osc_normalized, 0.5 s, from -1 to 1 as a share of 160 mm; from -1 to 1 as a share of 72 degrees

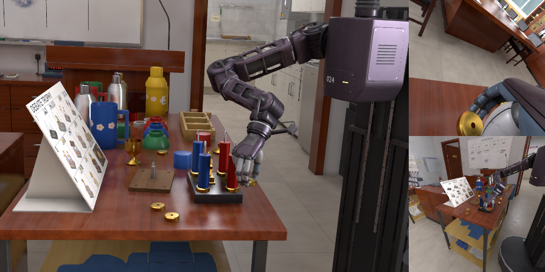R 411 40 845, 0 0 -100, 89 46 0, 31, tips 12 16 105, 20 60 105, 5 59 105, -8 35 47, -18 34 43. Base. Camera 1051 1065 1245, -43 -87 -23, -90 43 5

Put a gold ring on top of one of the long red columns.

[0.006, -0.133, 0.571, -0.001, -0.001, 0.126, 0.61, -0.001, 0.025, -0.006, -0.004, -0.014, -0.001, 0.000, -0.007, -0.004, 0.000, 0.000, 0.000, -0.002, 0.007, -0.007, 0.000, 0.000, 0.000]
